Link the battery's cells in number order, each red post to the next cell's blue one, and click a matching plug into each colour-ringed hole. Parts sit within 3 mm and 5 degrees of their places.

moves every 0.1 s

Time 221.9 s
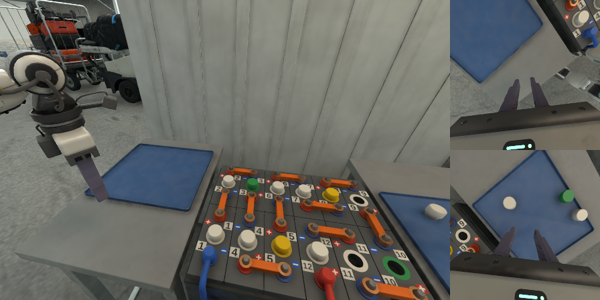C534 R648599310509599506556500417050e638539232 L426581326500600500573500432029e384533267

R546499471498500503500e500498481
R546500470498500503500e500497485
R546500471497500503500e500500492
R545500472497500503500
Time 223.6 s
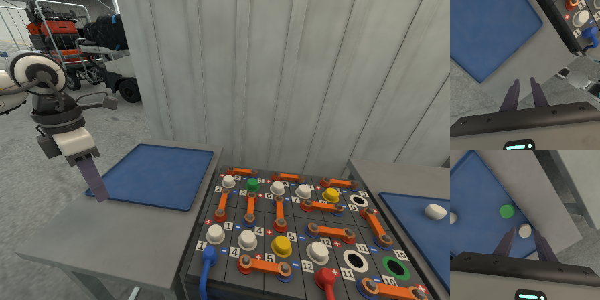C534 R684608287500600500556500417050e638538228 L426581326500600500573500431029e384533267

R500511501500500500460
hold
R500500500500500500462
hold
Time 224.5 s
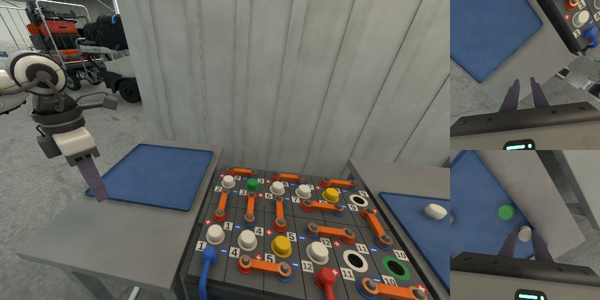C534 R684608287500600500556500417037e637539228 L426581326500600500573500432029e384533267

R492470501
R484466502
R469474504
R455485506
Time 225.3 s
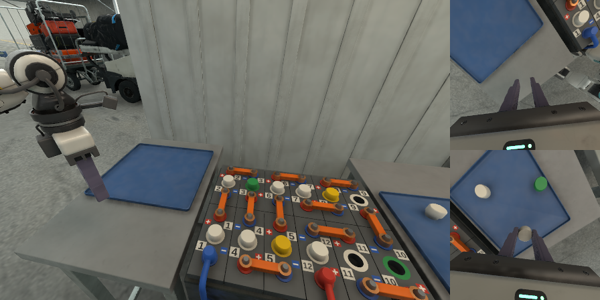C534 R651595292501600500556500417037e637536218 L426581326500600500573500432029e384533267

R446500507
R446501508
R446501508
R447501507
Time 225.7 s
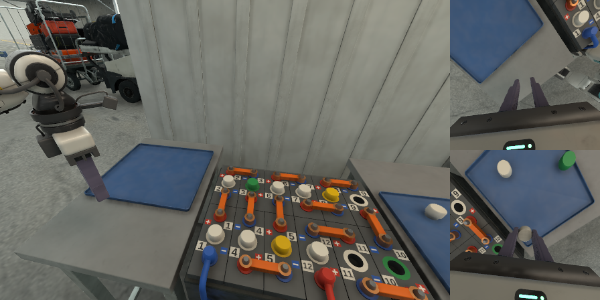C534 R628595295501600500556500417037e637537220 L426581326500600500573500432029e384533267

R447501507
R447500507
R447500507
R447500507
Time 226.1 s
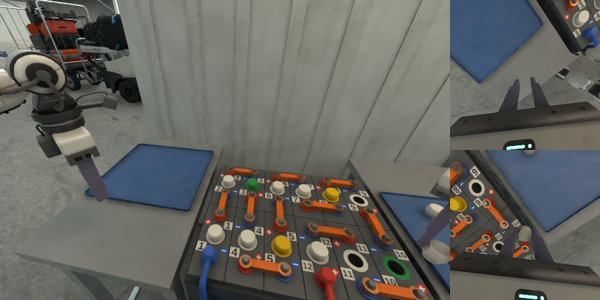C534 R605595298501600500556500417037e638538229 L426581326500600500573500432029e384533267

R447500508
R448501507
R452503506
R457505506
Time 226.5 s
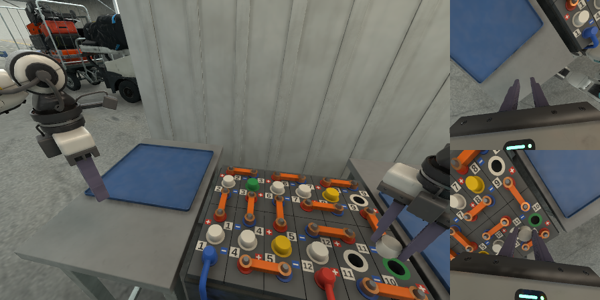C534 R584596301500600500556500417037e636541246 L426581326500600500573500432029e384533267

R467507505
R479509503
R490511501
R497510500
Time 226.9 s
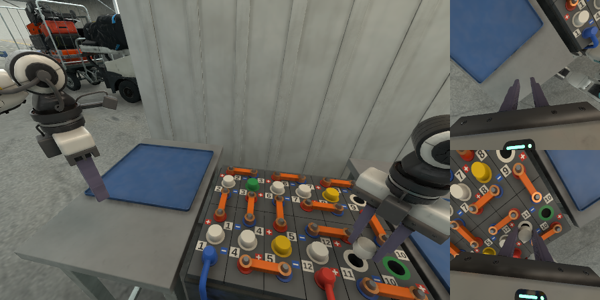C534 R576600302500600500556500417037e633544255 L426581326500600500573500431029e384533267

R500506500
hold
hold
R500500500
R500502500
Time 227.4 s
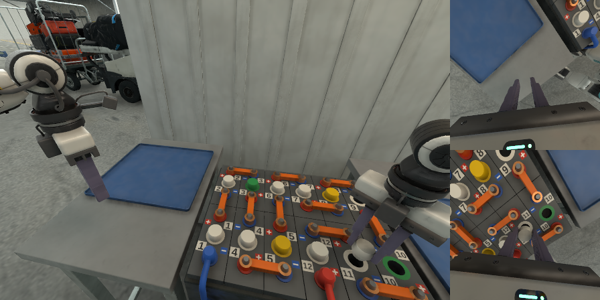C534 R576601302500600500556500417037e633544255 L426581326500600500573500432029e384533267

R500510500
R500518500
R501519500
R501516500
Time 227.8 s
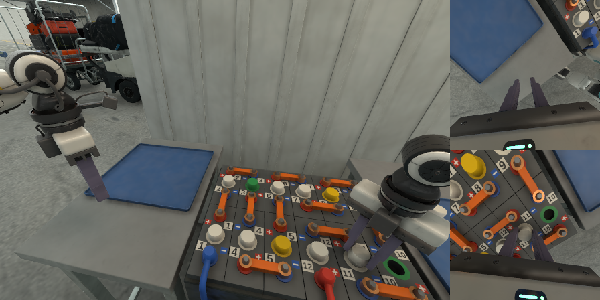C534 R576608302500600500556500417037e633545254 L426581326500600500573500432029e384533267

R500512500
R500509500
R500509500
R500511500
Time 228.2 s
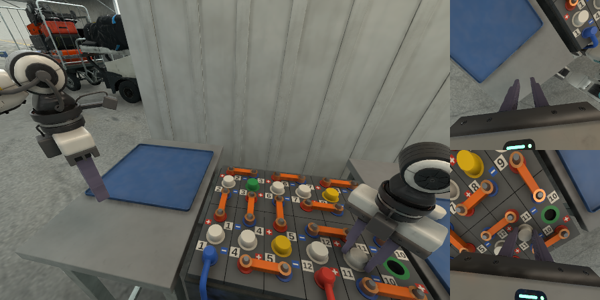C534 R576610302500600501556500417037e634545254 L426581326500600500573500432029e384533267

R500511500
hold
hold
hold
R500504500e500497501
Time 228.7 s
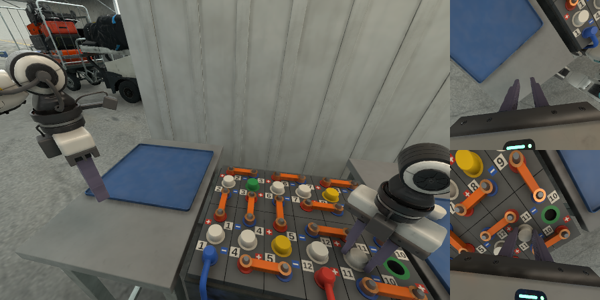C534 R576611302500600500556500417037e634545254 L426581326500600500573500432029e384533267

R500500500
R500499500
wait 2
R500499500500501500513
hold
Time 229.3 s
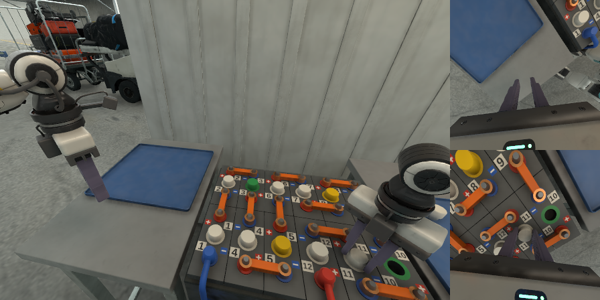C534 R576611302500600500556500417037e634545254 L426581326500600500573500432029e384533267

hold
hold
hold
hold
R500490500
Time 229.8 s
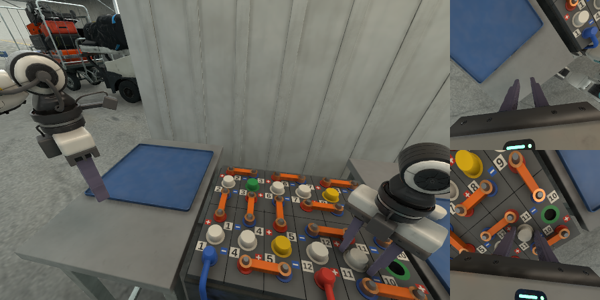C534 R576610302500600500556500417050e634545254 L426581326500600500573500432029e384533267

R502481501
R514477507
R529478512
R541485517
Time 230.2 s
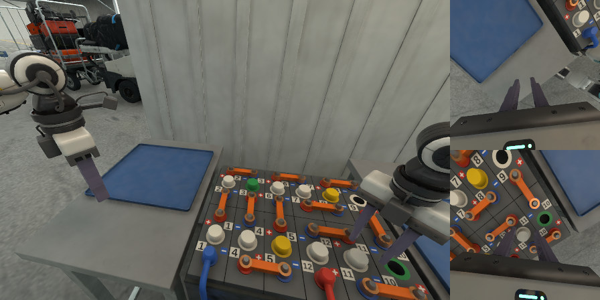C534 R582601305500600500556500417050e634543251 L426581326500600500573500432029e384533267

R548494520
R551499522
R552500522
R552501522
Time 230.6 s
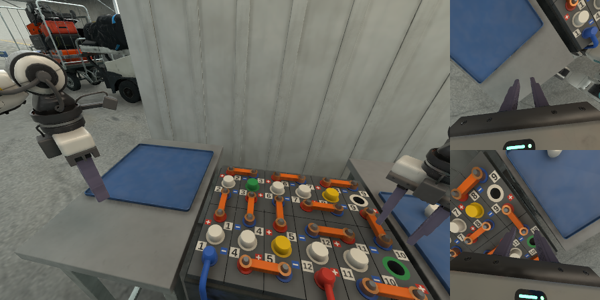C534 R604600314499600500556500417050e636542246 L426581326500600500573500432029e384533267

R552501522
R551501522
R551500522
R552500523
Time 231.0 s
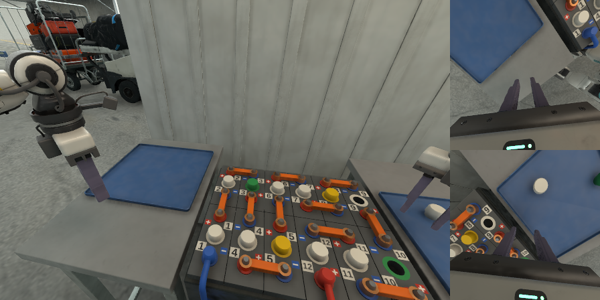C534 R626600323499600500556500417050e635542249 L426581326500600500573500432029e384533267

R551500523
R547500521e493501524
R542501519e492500525
R533501515e492499522
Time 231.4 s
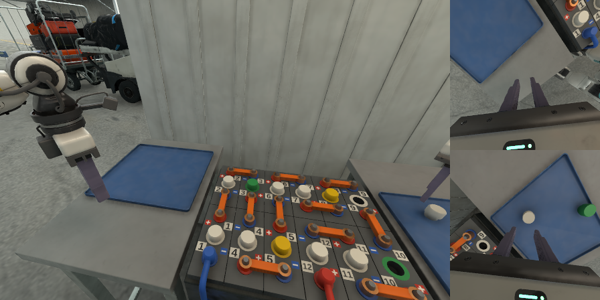C534 R647600331499600500556501417050e632543259 L426581326500600500573500432029e384533267

R523501511
R512503507
R504505503
hold
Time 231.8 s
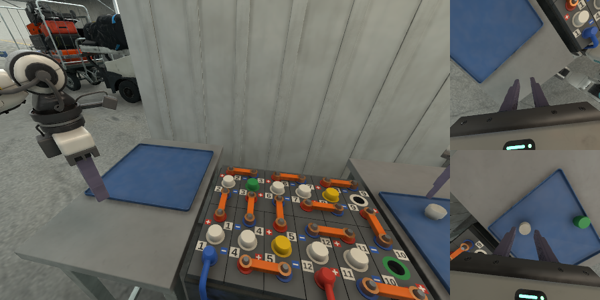C534 R653601334499600500556500417050e630543263 L426581326500600500573500432029e384533267

hold
hold
R500516501
R500530501500500500460
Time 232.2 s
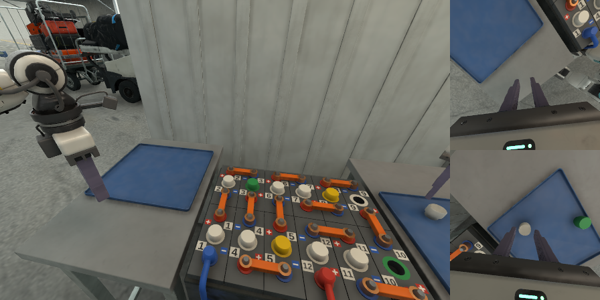C534 R653604334500600500556500417050e630544263 L426581326500600500573500432029e384533267

R500525501500500500460
R500511501500500500460
hold
R500500500500500500462
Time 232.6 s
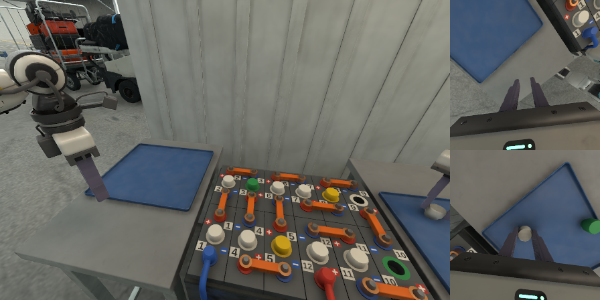C534 R653610334500600500556500417037e630546263 L426581326500600500573500432029e384533267

hold
hold
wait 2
R500491500
R499481500
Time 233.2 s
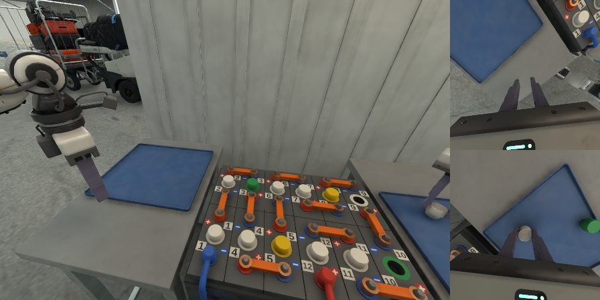C534 R653608334500600500556500417037e630545263 L426581326500600500573500432029e384533267

R493471501
R485466503
R471473507
R458484511
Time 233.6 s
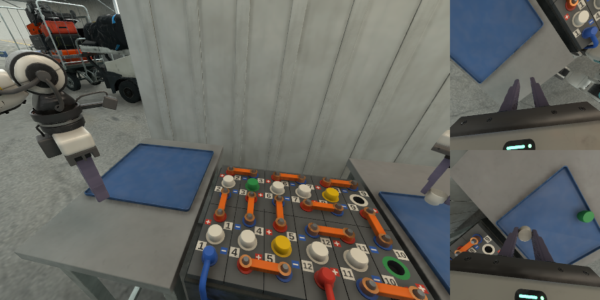C534 R644596337500600500556500417037e629543264 L426581326500600500573500432029e384533267

R452494513
R450499513
R450501512e494499512
R450501512
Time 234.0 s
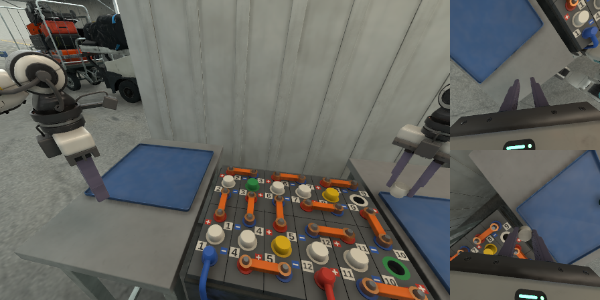C534 R622595342501600500555500417037e627544268 L426581326500600500573500432029e384533267

R454502512
R459506510
R470508508
R480509505
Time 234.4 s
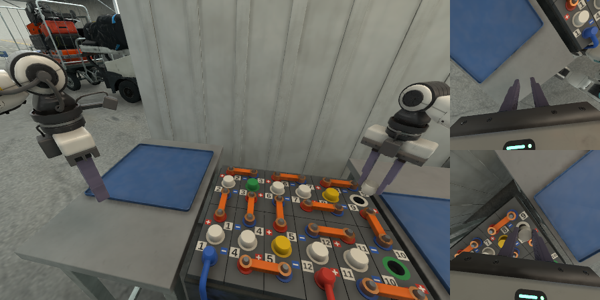C534 R607598346500600500556500417037e623545274 L426581326500600500573500431029e384533267

R491510502
R497510501
R500507500
hold
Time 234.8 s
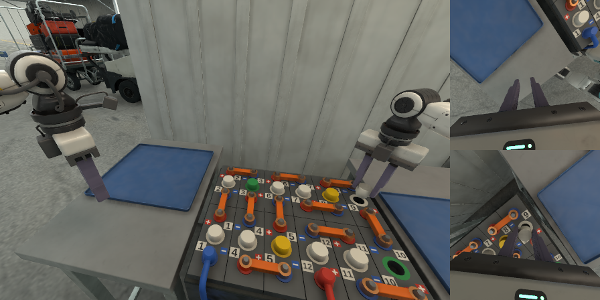C534 R605601347500600500556500417037e623546275 L426581326500600500573500431029e384533267

hold
hold
R501509500
R502517500
R502519500
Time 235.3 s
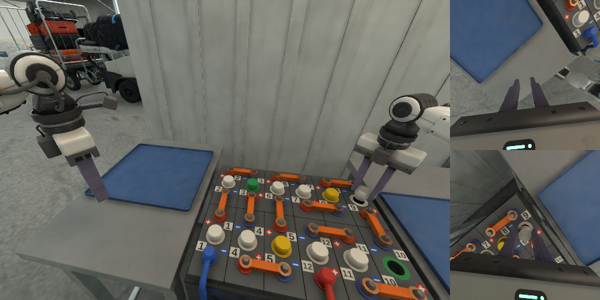C534 R606605347500600500556500417037e623547274 L426581326500600500573500432029e384533267

R501516500
R500513500
R500512500
R500511500
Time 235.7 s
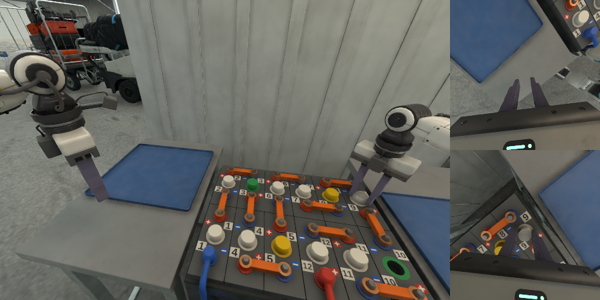C534 R606610347500600500556500417037e623549274 L426581326500600500573500432029e384533267

R500514500
R500515500
hold
hold
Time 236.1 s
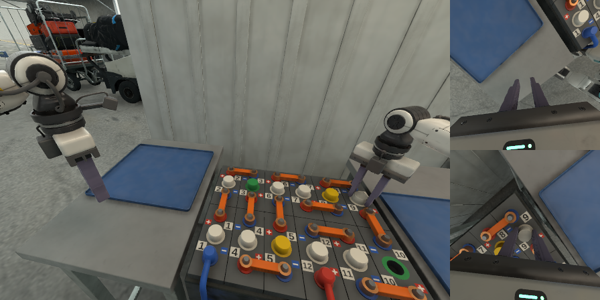C534 R606611347500600501555501417037e623549274 L426581326500600500573500432029e384533267

hold
R500505500
R500499500
R500498500
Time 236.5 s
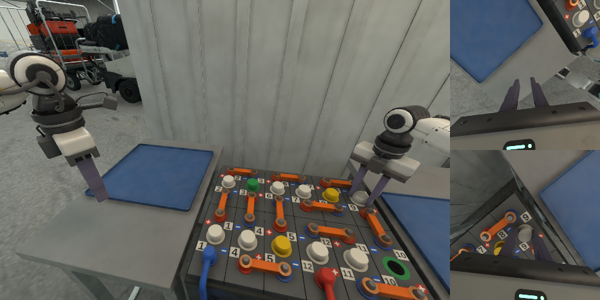C534 R606610347500600500556500417037e623549274 L426581326500600500573500432029e384533267

hold
hold
hold
R500500500500500500514
hold
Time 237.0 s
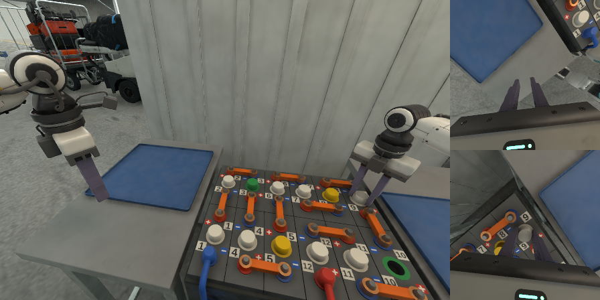C534 R606610347500600500556500417037e623549274 L426581326500600500573500432029e384533267

hold
hold
hold
hold
R500489500
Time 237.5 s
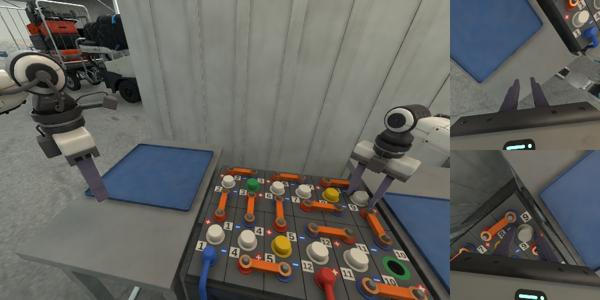C534 R606610347500600500556500417051e623549274 L426581326500600500573500431029e384533267

R500480500
R499484500
R499494500
hold
